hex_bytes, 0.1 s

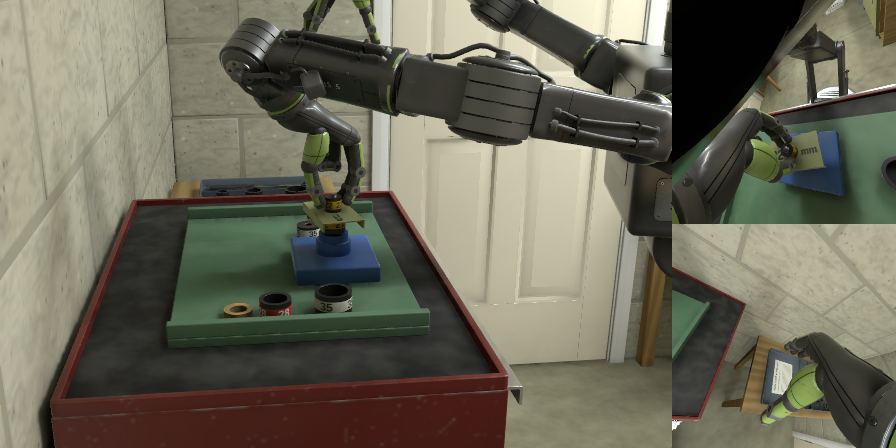R 11 159 1495, 0 100 0, -99 0 17, 96, tips 15 -12 123, 21 106 124, 4 106 125, -13 107 122, -28 104 102. L -6 319 1056, 0 100 0, -81 0 -58, 23, tips 15 -28 124, 24 -66 126, 6 -66 126, -10 -40 66, -21 -39 60. Base. Camera 431, 0 32 95, 100 0 0

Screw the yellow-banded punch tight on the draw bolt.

8008008008008008000008008008008008008008008008008008008008008008007FC8088087FF803605C18800800800800800800800800800800800800800800800800800800
